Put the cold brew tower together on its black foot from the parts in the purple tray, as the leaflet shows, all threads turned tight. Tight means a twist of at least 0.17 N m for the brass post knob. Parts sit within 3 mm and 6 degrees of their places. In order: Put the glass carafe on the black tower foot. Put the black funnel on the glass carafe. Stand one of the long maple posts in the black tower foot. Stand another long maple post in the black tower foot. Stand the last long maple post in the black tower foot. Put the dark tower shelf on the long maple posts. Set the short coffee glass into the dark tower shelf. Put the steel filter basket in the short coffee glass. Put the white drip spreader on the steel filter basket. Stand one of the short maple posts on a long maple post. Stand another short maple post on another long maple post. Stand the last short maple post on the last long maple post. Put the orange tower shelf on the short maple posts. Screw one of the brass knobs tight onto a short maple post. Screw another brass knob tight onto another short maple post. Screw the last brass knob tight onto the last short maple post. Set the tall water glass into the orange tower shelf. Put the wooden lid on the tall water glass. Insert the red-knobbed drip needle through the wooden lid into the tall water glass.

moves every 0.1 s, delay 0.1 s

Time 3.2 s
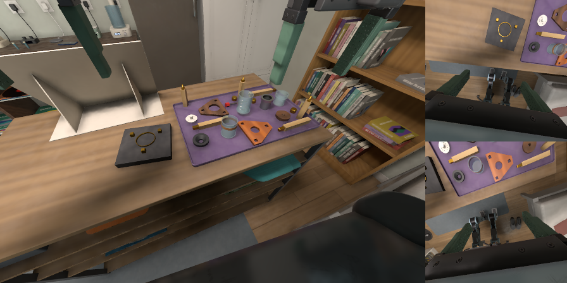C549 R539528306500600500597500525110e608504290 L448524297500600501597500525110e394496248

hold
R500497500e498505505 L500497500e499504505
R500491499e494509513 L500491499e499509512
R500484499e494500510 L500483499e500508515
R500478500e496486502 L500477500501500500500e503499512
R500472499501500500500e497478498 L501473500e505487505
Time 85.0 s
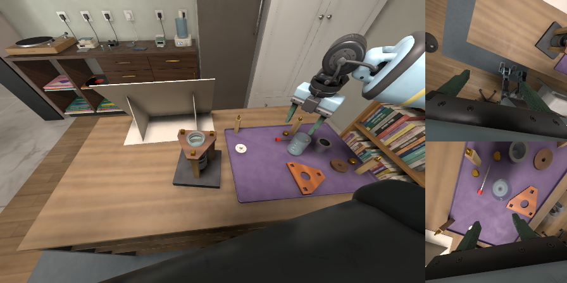C549 R578586337500600501568501427069e632538281 L414534261500600501597499525110e365516214

R549517507500499500500
R549517507
R549517508
R548518508
R543520506
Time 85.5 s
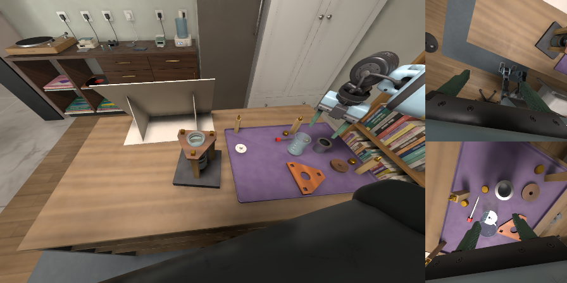C549 R605595341499600500569501427069e638542271 L414534261500600501597499525110e365516214

R536521505500499499500
R521521503
R507518501
R501511500
hold
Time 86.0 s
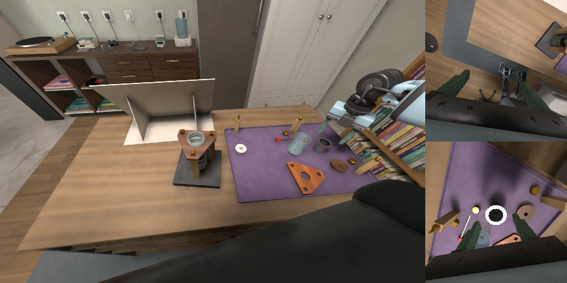C549 R615605342500600500569500428069e639544269 L414534261500600501597499525110e365516214

hold
hold
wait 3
R500509500
R499518500
R500521500e500499503
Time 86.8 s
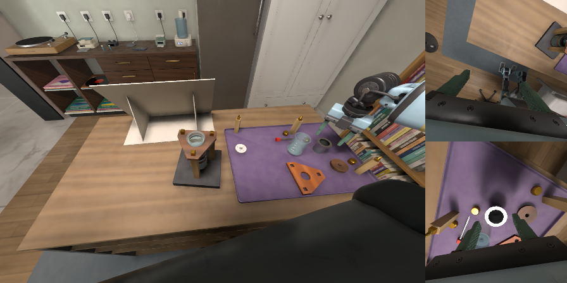C549 R615609342500600500569500428069e639544269 L414534261500600501597499525110e365516215

R500518500
R500510500
hold
R500500500
R499500500500500500460
R499500500500500500460
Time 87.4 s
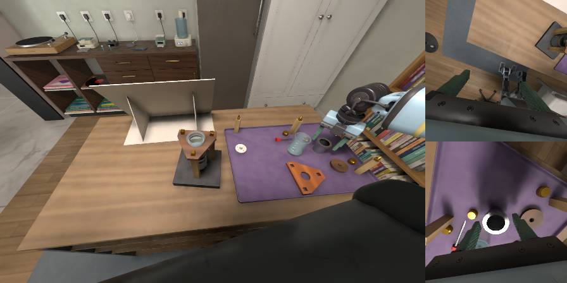C549 R615614342500600500569500428069e639544270 L414534261500600501597499525110e365516215

R500500500500500500460
R500500500500500500460
R500500500500500500490
R500500500500500500490
R500500500500500500490
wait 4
R500489500
R500476500
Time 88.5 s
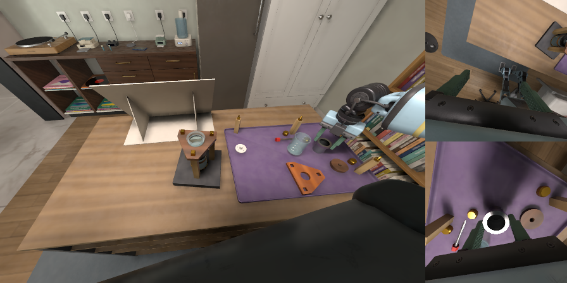C549 R615614342500600500569500428053e639544270 L414534261500600501597499525110e365516214

R499464500
R496458500
R487458498
R476461496
R464466495
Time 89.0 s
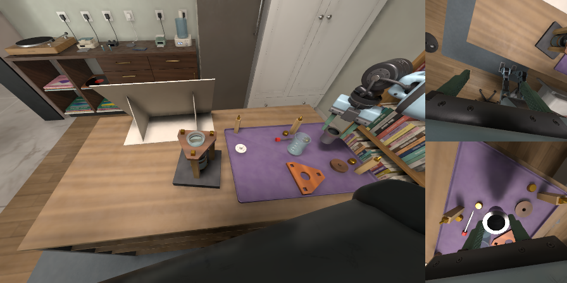C549 R611593341500600501569500428053e639541270 L414534261500600501597499525110e364516215

R456474494500501501500
R451478493e490490516 Le500500500
R451479492e488488518
R451479492499501500500e485487521
R450481492
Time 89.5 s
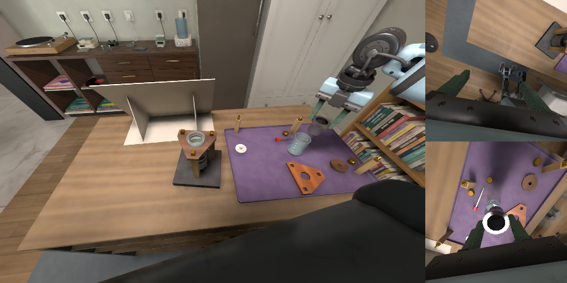C549 R587579337500600501568501427053e633536279 L414534261500600501597500525110e365516215

R449481492
R450482492
R449484492500501500500
R449486492e473485524
R448487492e469484524
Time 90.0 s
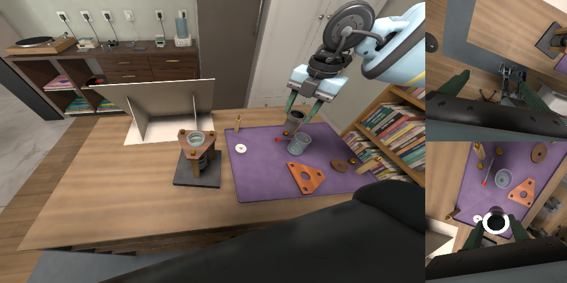C549 R559570333500600500567500426053e620528292 L414534261500600501597500525110e365516215

R448488492e467485523
R448490492500501500500e464486522
R448492492e461487521
R447495492e459488519
R446495493500501501500
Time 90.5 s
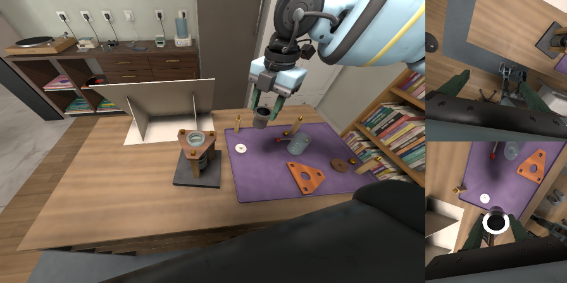C549 R530565329501600500567499425053e599521304 L414534261500600501597500525110e365516215

R447497492
R447497492
R447498492
R447499492501501500500e452493506
R452502492e455494503
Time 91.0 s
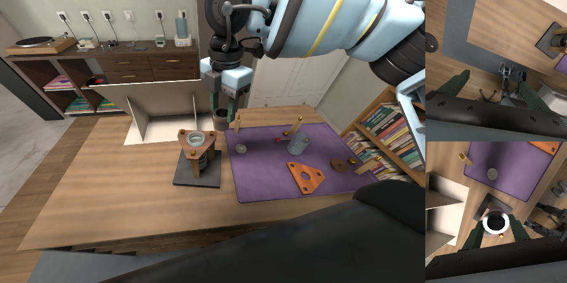C549 R501563324500600499566499425053e573517311 L414534261500600501597500525110e365516215

R460505494e463498501
R476512497e478505502
R491516499e494507502
R500511500
hold
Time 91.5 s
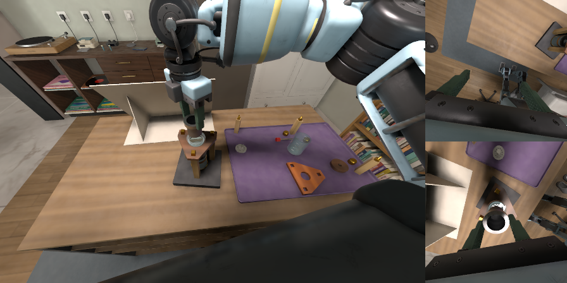C549 R487568322500600500565500424053e563518312 L414534261500600501597499525110e365516214

hold
hold
R500500500
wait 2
R500505499
R500509499
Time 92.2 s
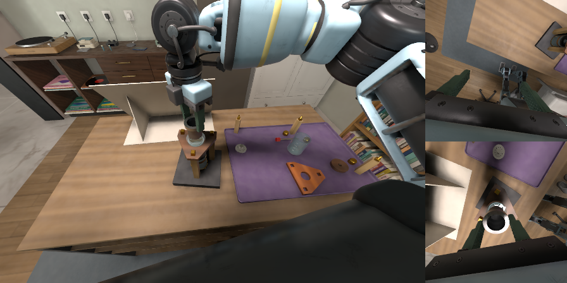C549 R487569322500600500565500424053e563519312 L414534261500600501597499525110e365516215

R500510500
R500508500
R500505500
hold
hold
